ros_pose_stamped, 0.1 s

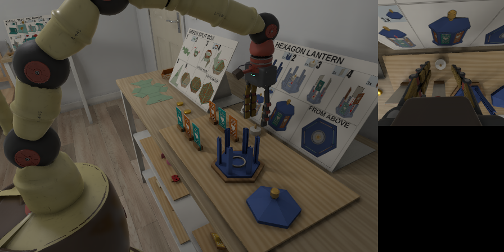R 677 -177 77, 0 0 -100, -10 -99 0, 60. Camera 131 -685 496, 42 75 -52, 85 -53 -8
pose: {position: {x: 0.6769, y: -0.1767, z: 0.0773}, orientation: {x: 0.999, y: -0.051, z: 0.000, w: 0.001}}
gripper: {position: 0.0597}

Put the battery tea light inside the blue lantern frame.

pose: {position: {x: 0.6772, y: -0.1763, z: 0.0717}, orientation: {x: 0.999, y: -0.051, z: 0.001, w: 0.001}}
